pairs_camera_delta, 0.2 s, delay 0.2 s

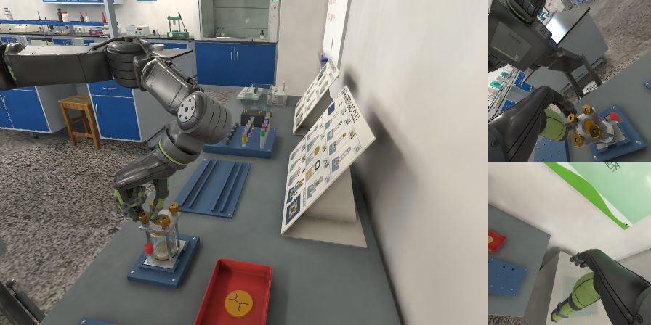R -298 15 55, -1 88 48, 90 22 -38, 96, tips 15 -12 123, 21 106 124, 4 106 125, -13 107 122, -28 104 102. L -183 93 517, -11 92 38, 99 14 -5, 10, tips 14 -34 124, 24 -59 125, 7 -60 125, -10 -42 56, -22 -42 51. Base. Camera 467, 1 -88 -48

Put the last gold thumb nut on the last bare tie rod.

R: position x=+0 y=+1 z=+0 rotation rx=+0.1 ry=+0.0 rz=+0.1 | L: position x=+0 y=+1 z=+0 rotation rx=+0.1 ry=+9.1 rz=+5.2 grip=+5 thumb thumb_x=+0 thumb_y=+3 thumb_z=+0 index index_x=+0 index_y=-4 index_z=+0 middle middle_x=+0 middle_y=-3 middle_z=+0 ring ring_x=+0 ring_y=+1 ring_z=+1 little little_x=+0 little_y=+0 little_z=+0 | base forward=+0 left=+0 turn_left=+0.0
